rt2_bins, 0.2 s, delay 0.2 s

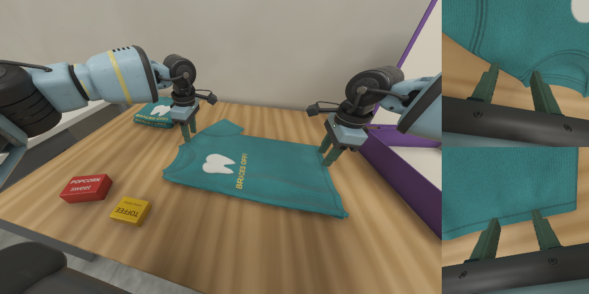R 625 -202 43, 2 0 -100, 100 0 2, 45. L 621 235 42, 1 0 -100, -100 -2 -1, 45. Base. Head 15 42. Camera 240 21 360, 72 19 -67, 26 -97 0

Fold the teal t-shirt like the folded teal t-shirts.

0 130 128 126 128 128 128 150 130 128 126 128 129 130 151 128 128 128 128 128
